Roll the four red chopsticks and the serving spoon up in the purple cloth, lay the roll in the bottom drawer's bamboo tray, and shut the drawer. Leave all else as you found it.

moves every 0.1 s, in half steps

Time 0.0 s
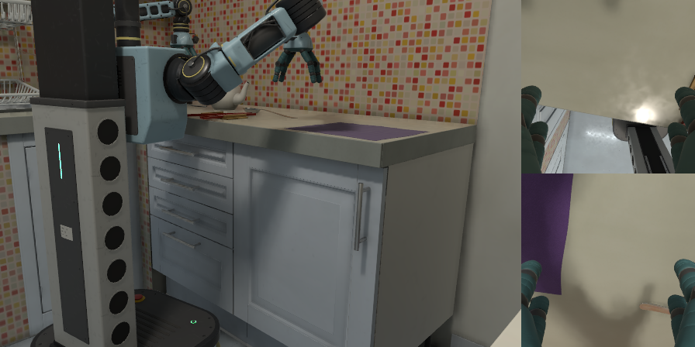C513 R529504592500600500417500556111t519434631i519566631m481566631r481434631e523464517 L428498676500600500583500444112t519566631i519434631m481434631r481566631e367461632

R499498498 L499500498
R499500498
hold
Re503494500 Le500494503
Re504488499 Le495488504
Re506482498 Le492482506
Re507480500 Le492478506
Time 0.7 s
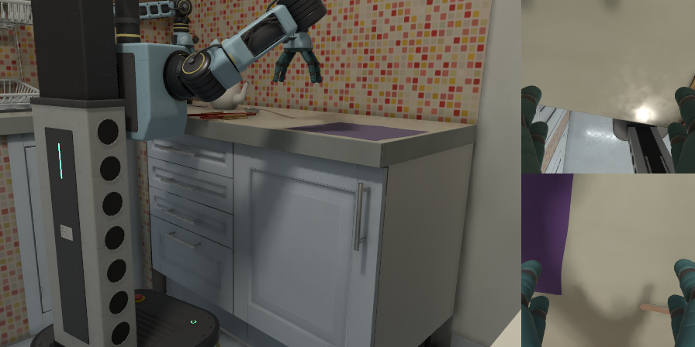C513 R529504592500600500417500556111t519434631i519566631m481566631r481434631e524462517 L428498676500600500583500444112t519566631i519434631m481434631r481566631e366459633

R499500498e509476498 Le490476507
Re509474498 Le490472507
Re509470498 L499500498e490468507
Re509468498 Le492466509
Re509466498 Le490464510
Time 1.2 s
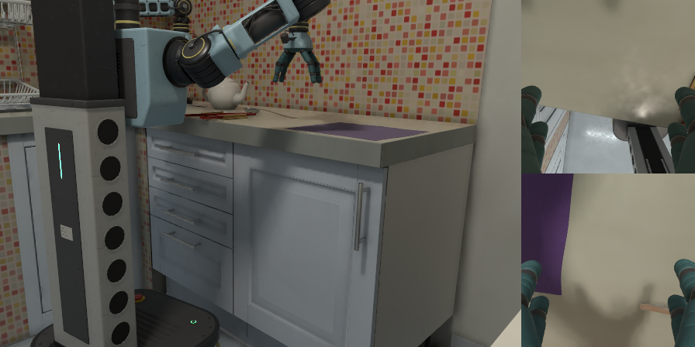C513 R529504592500600500417500556111t519434631i519566631m481566631r481434631e525456516 L428498676500600500583500444112t519566631i519434631m481434631r481566631e364453634

Re510464500 Le490464510
R499500498e510462500 Le493462510
Re508462501 Le493462510
Re508462501 Le494462509
Re510464503 Le496464511
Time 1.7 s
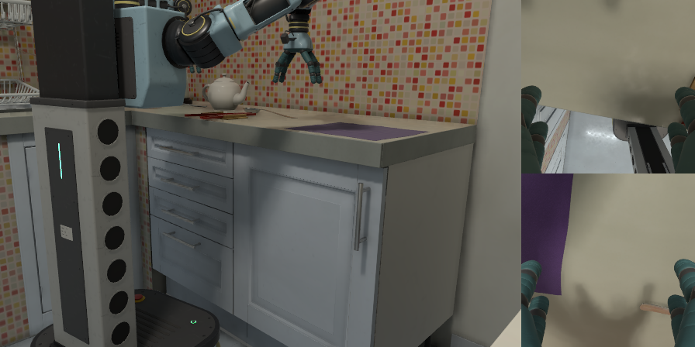C513 R529504592500600500417500556111t519434631i519566631m481566631r481434631e527448515 L428498676500600500583500444112t519566631i519434631m481434631r481566631e362445636

Re508462504 Le497462510
Re508462504 Le497462510
R499498498e506460505 Le499462508
Re506464505 Le500466510
Re505468506 Le500468507
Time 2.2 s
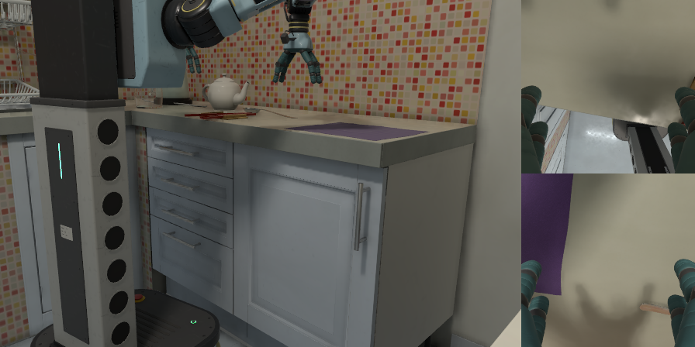C513 R529504592500600500417500556111t519434631i519566631m481566631r481434631e529440516 L428498676500600500583500444112t519566631i519434631m481434631r481566631e361436638

R499498498e505472506 Le502474506
Re505476506 L499498498e502478506
Re504480505 Le502482506
hold
Re501490504 Le502490503
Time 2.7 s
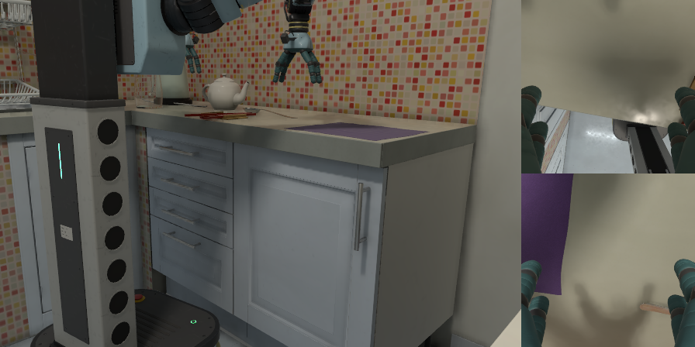C513 R529504592500600500417500556111t519434631i519566631m481566631r481434631e530435516 L428498676500600500583500444112t519566631i519434631m481434631r481566631e361431639

R499496498
hold
hold
hold
B502501494
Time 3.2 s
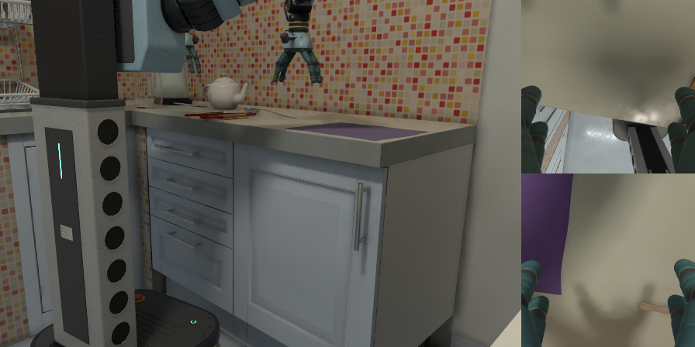C513 R529504592500600500417500556111t519434631i519566631m481566631r481434631e530434517 L428498676500600500583500444112t519566631i519434631m481434631r481566631e361431639

B507504479
B513507461
B518509448
L501500502 B520510443
R499500498 B518509448
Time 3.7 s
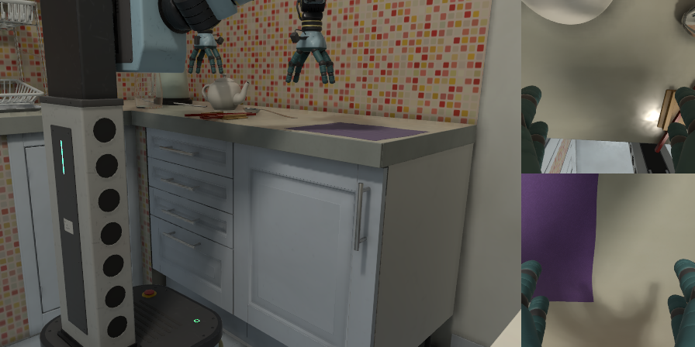C513 R539504581500600500427500568111t519434631i519566631m481566631r481434631e528434508 L452498680500600500573500432112t519566631i519434631m481434631r481566631e378431652

B513506463
B506503483
hold
hold
hold
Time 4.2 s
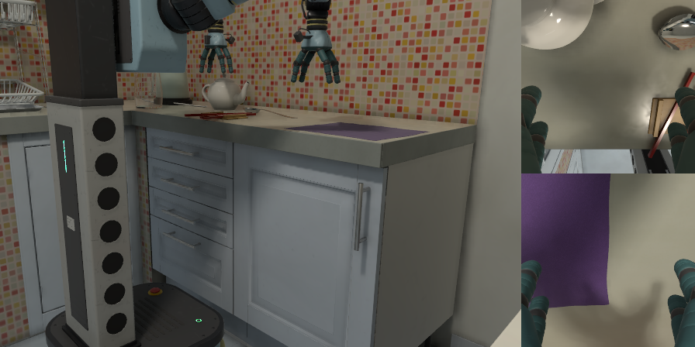C513 R541503577500600500430500572111t519434631i519566631m481566631r481434631e526434503 L459497680500600500570500428112t519566631i519434631m481434631r481566631e386431658

hold
hold
hold
hold
R486500511t500504500i500496500m500496500r500504500e505508514 L498500497500494500500t500495500i500505500m500505500r500495500
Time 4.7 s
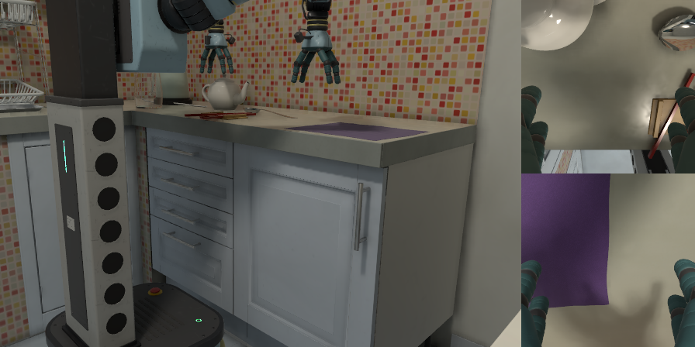C513 R541504577500600500430500572111t519434631i519566631m481566631r481434631e526434503 L459498680500600500570500428112t519566631i519434631m481434631r481566631e387431658

R472504526t500512500i500488500m500488500r500512500e508512527 L499502498497488500500t500488500i500512500m500512500r500488500e504512505
R453510551t500512500e512518546 L500504500494478499500t500488500i500512500m500512500r500488500e503520510
R437512568t500504501i500497501m500497501r500504501e508512564 L500504500492470499500t500489500i500511500m500511500r500489500e500528513
R419514585t500513502i500480502m500480502r500520502e501502584 L497504500490462500500t500489500i500511500m500511500r500489500e500528513
R410514593t500503500i500495500m500495500r500505500e492494599 L499504498490458500500t500489500i500511500m500511500r500489500e500530513
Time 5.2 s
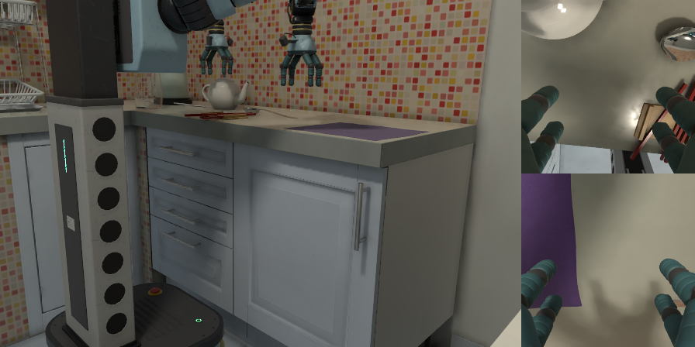C513 R531506588500600499430501572090t519447633i519553633m481553633r481447633e528436513 L460499680500600496581497441084t519549631i519449631m481449631r481551631e386434660

R406516597t500515500i500477500m500477500r500523500e484492608 L498506497488456501500t500489500i500511500m500511500r500489500
R406516597t500496498i500506498m500506498r500494498 L499506498490456500500t500489500i500511500m500511500r500489500
R407516599 L499506498489454498500t500489500i500511500m500511500r500489500
R406516597 L499506498489454498500t500488500i500511500m500511500r500489500
R406516597e451504610 L499506496487454500500t500489500i500512500m500512500r500488500
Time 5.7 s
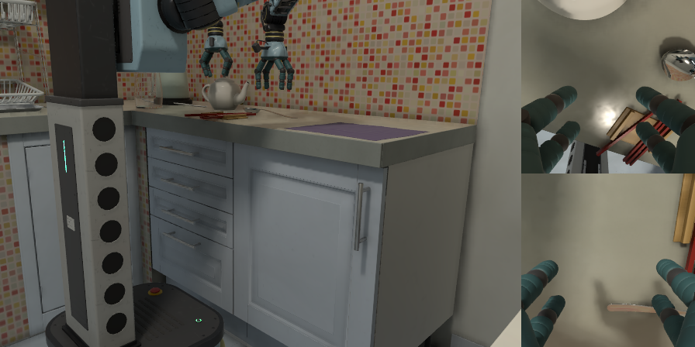C513 R510510612500600499430501572086t519448631i519551632m481551632r481449632e523435536 L460500680503599487597493475047t519530631i519467632m481467632r481533632e386438661

R407518599e440506609 L499506496488456501500t500494500i500511500m500511500r500489500
R407520599 L500504497490456500500t500496500i500506500m500506500r500494500
R408524598 L500504497490456500500t500496499i500504499m500504499r500496499
R415532590503504500500 L500504497489454498500t500499499
R424540578503510500500 L499506496487454500500
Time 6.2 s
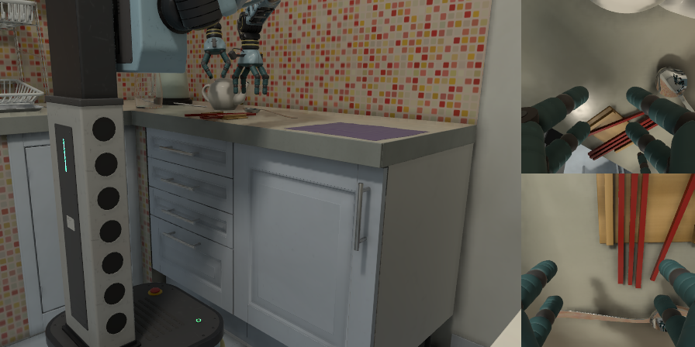C513 R491515633500600499431501573088t519448631i519552631m481552631r481448631e509439559 L460502679509598481599493509032t519524631i519476631m481476631r481524631e384439662

R440538560504510499500 L499506496487456500500t500501500
R457532543504508499500 L501506494490456500500e489516506
R478520524 L501506494490456500500
R490508510 L501504494490456500500
L499504496490456500500
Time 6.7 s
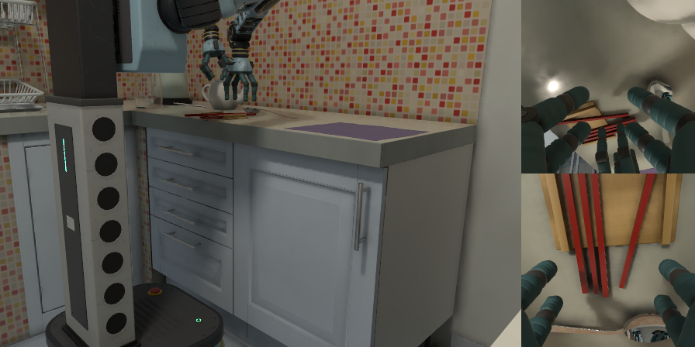C513 R484521641500600500435500576088t519448631i519552631m481552631r481448631e501445568 L460503679516596477591495542032t519524631i519476631m481476631r481524631e381441663

L499504496490456500500
L499506496490458500500
R500498497500502500500 L499504496490462500500
L499504496492468499500
L500502497494476499500
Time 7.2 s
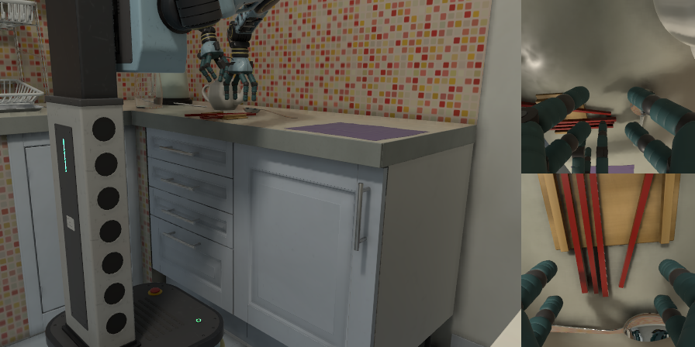C513 R484521641500600500435500576088t519448631i519552631m481552631r481448631e501445568 L460505679523594475575499566032t519524631i519476631m481476631r481524631e377443663

L500500497497486500500
hold
hold
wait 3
R501498494 L499498496
R500498493 L500498493
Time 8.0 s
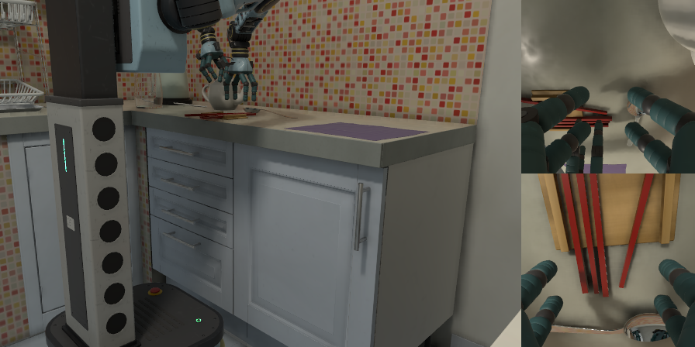C513 R484521640500600500435500576088t519448631i519552631m481552631r481448631e501445568 L460505679524594476572500569032t519524631i519476631m481476631r481524631e377443663

hold
hold
hold
R504514499500496500500t500501500r500501500
R508530501500492500500i500499500m500499500
R514544505500488500500
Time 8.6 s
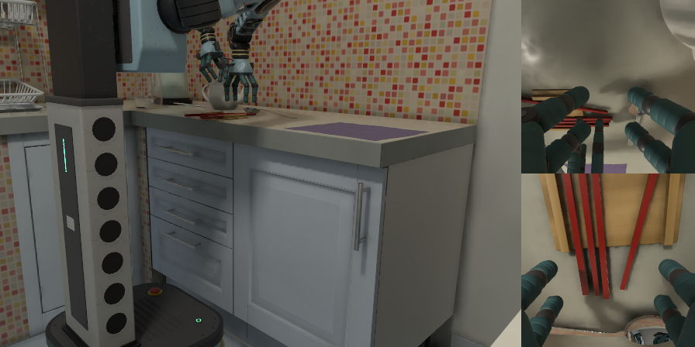C513 R484523640500600500434500575087t519449631i519552631m481552631r481448631e501446568 L460505678524594476572499569032t519524631i519476631m481476631r481524631e377443663

R514550505500488500500
R511546504
R506538501
R503530498502498499500
R500524497
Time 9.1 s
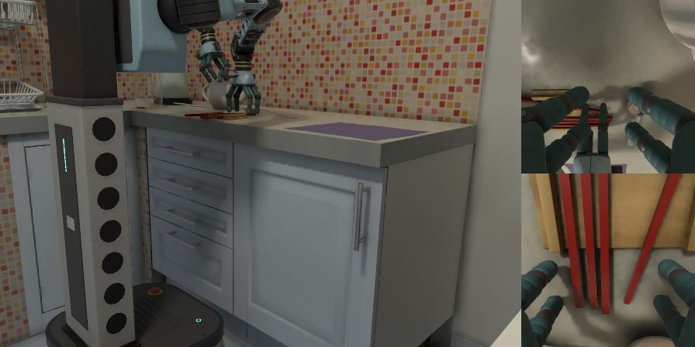C513 R486532642500600500430500571086t519449631i519551631m481551631r481449631e501452570 L460505678524594476572499569032t519524631i519476631m481476631r481524631e376443663

R500516497
hold
hold
hold
hold
Rt500505500i500496500m500496500r500504500
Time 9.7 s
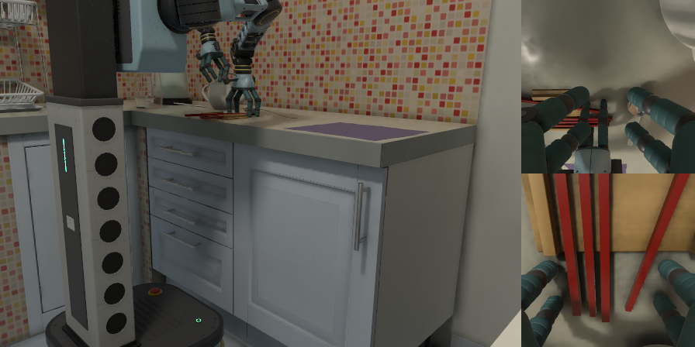C513 R486534642500600500430500571086t519449631i519551631m481551631r481449631e500453570 L460505678524594476572500569032t519524631i519476631m481476631r481524631e377443663

hold
Rt500505500i500496500m500496500r500504500
Rt500505500i500496500m500496500r500505500
Rt500505500i500496500m500496500
Rt500505500i500496500m500496500r500505500
